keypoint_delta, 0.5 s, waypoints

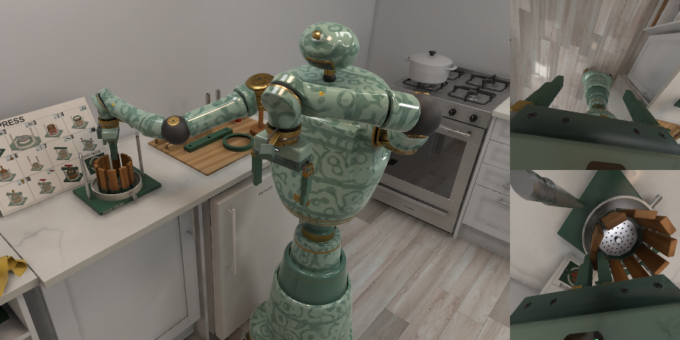R -493 778 1362, 0 100 0, 19 0 -98, 10. L 63 515 769, 0 100 0, -79 0 61, 110. Base. Camera 894, 1 52 85, 100 -2 0

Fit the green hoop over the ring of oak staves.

R500486500496499522505499480 L499499500501500499501500500 B500500500
